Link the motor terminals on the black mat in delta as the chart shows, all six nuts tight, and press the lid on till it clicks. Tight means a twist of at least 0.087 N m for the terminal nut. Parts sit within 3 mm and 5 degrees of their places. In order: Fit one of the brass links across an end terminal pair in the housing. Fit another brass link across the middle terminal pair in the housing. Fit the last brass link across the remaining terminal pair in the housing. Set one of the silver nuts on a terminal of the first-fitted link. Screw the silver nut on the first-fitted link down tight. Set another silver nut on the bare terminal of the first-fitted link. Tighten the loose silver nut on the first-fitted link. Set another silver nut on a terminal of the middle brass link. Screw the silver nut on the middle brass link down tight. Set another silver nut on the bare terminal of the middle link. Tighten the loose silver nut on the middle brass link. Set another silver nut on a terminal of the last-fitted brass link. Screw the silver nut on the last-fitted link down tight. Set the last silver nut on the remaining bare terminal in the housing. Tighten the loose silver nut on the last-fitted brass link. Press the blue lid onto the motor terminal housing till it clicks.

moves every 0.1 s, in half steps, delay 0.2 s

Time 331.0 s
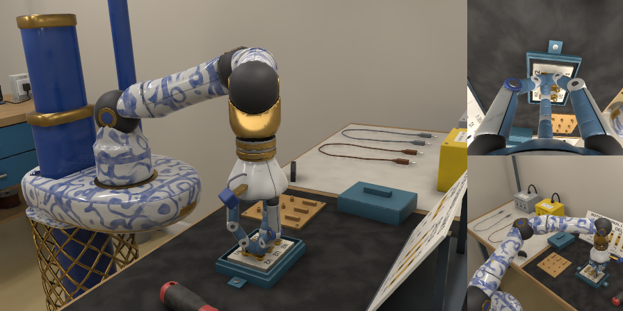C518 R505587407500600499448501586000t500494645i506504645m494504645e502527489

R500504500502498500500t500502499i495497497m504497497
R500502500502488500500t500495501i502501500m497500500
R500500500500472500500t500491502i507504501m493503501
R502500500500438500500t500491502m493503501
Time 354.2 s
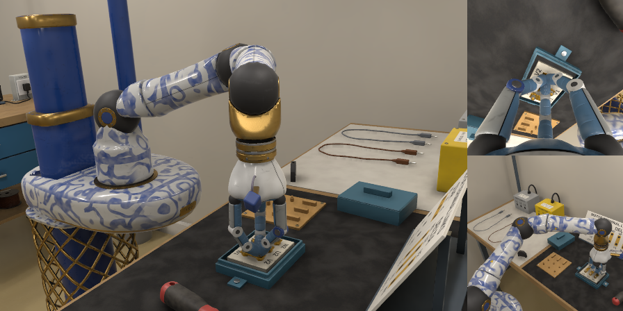C518 R505588407500600499424501565000t500496645i506504646m494504645e501526489

R502524500502536500500e506520500
R502524500502524500500e506518502
Re504512500
hold
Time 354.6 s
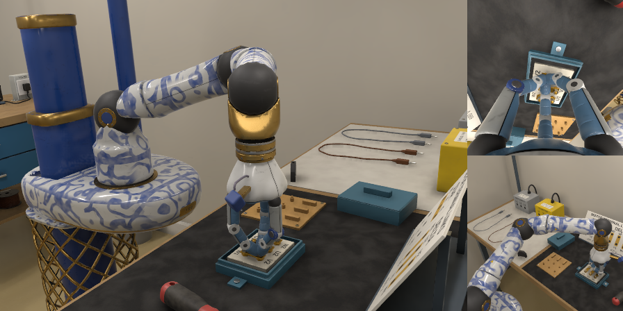C518 R505588407500600499442501582000t500496645i506504646m494504645e502527489

hold
R502516500t500522484i471483474m528483475
R502510502t500510492i484490487m515490488
R502504502t500495499i501500498m499500498
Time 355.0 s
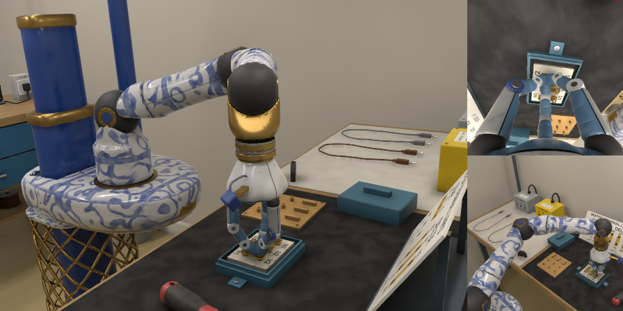C518 R505588407500600499444501583000t500496645i506504646m494504645e502527488

R502500500t500489501i508504501m493504501
R502498500t500489502i509506502m492504502
Rt500491503
Rt500498501i503502501
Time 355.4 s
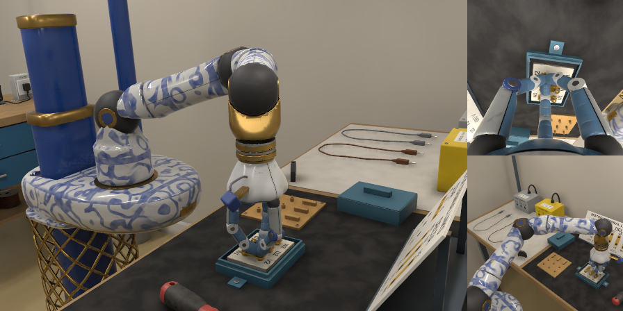C518 R505588407500600500444500583001t500491644i508504645m493504644e502527489

hold
Ri499500500
hold
R500498500t500498500i502501500m498501500
R500490500t500492500i507504500m493504500
R502478502500496502500t500491500i508504500m492505500
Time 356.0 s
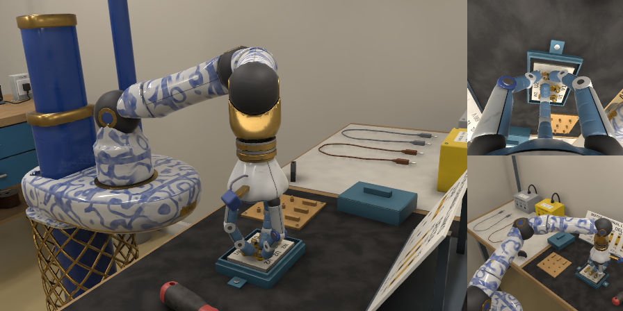C518 R505587407500600500444500583015t500484647i514508647m487508647e502527489

R512468510500482502500
R526466522500464500500
R548476540500450500500e506486536
R567490557500440500500e511494550
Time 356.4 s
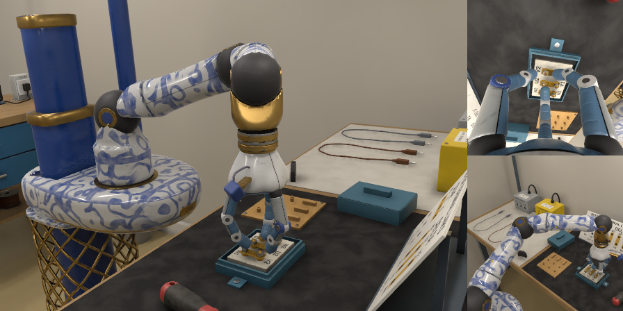C518 R507582408500600500437500578033t500475647i521512647m479512646e501523490

R581498567500436500500e513496554
R583500569500436500500e511494554
R583500571502436500500e507496550
R583500571502436500500e506498544
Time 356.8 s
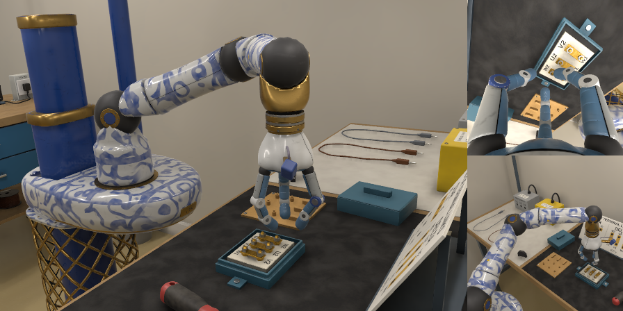C518 R521580420500600500410500544034t500475647i522512647m478513647e504522501

R581500569500438500500e504498540
R581500569500438498500e504500534
R583500569502438498500
R583500569502436500500
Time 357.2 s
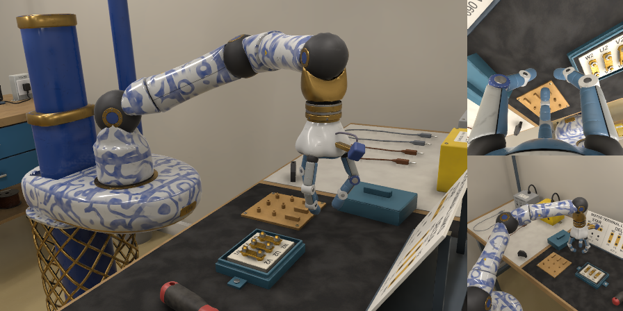C518 R539580435499600499400499500034t500475647i522512647m478513647e505522510

R583500569500436500500
R579500569500436498500
R573500561500438498500e506514504
R560500549500442500500
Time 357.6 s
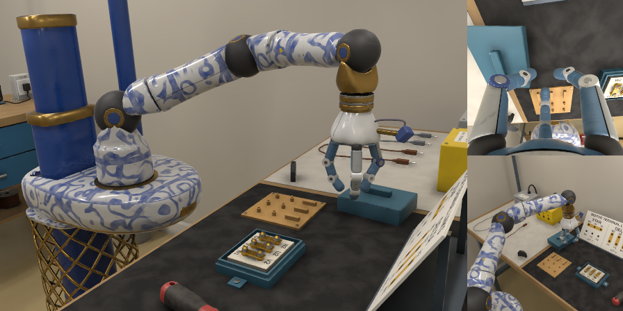C518 R556580450499600500411499455034t500475647i522512647m478513647e505523513

R540502532502458500500
R520504516502476498500
R506502504502490498500
hold
